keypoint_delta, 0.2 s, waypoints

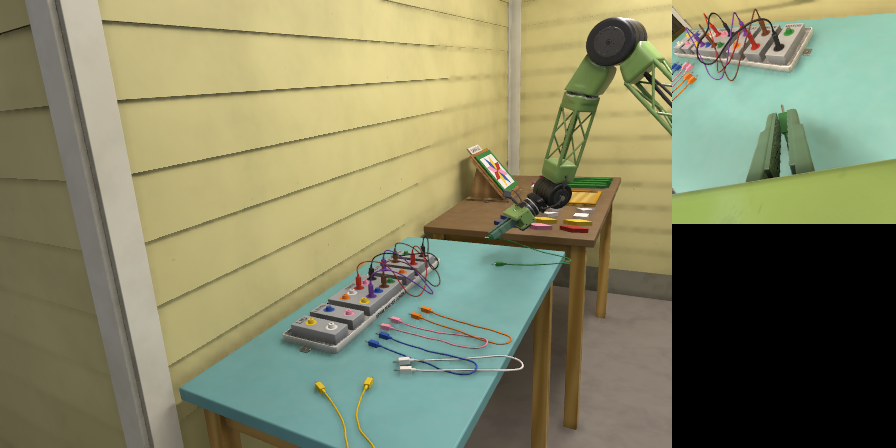R 460 495 1533, -84 54 -6, -3 7 100, 11. Base. Camera 1400, -2 26 97, 100 8 0

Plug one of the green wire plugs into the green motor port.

R490471521502487470496488448 B500500500
